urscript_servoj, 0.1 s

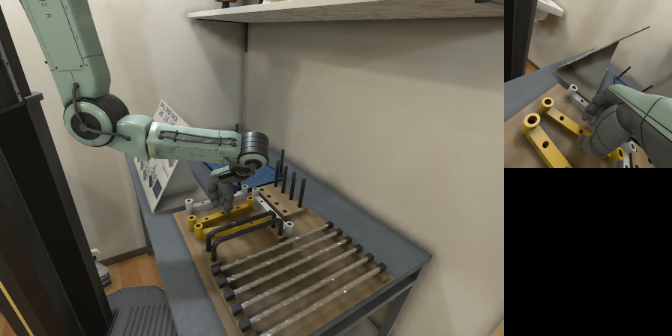R joints 6 -1 87 32 -105 -119, 376 64 59, 0 0 -100, -44 90 0, 31, tips 19 31 149, 31 81 150, 8 81 150, -13 48 80. Torso joints 801. Base. Camera 365 -568 524, 13 88 -46, 99 -12 5
servoj([0.1054, -0.0168, 1.5230, 0.5606, -1.8394, -2.0716])
rq_move(186)
set_thumb([0.019, 0.031, 0.149])
set_index([0.031, 0.081, 0.150])
set_middle([0.008, 0.081, 0.150])
set_ring([-0.013, 0.048, 0.080])
set_torso([0.801])
set_base([0.000, 0.000, 0.0000])

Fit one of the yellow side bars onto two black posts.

servoj([0.1047, -0.0145, 1.5172, 0.5611, -1.8364, -2.0728])
set_thumb([0.019, 0.031, 0.148])
set_middle([0.008, 0.082, 0.149])
set_ring([-0.014, 0.048, 0.079])
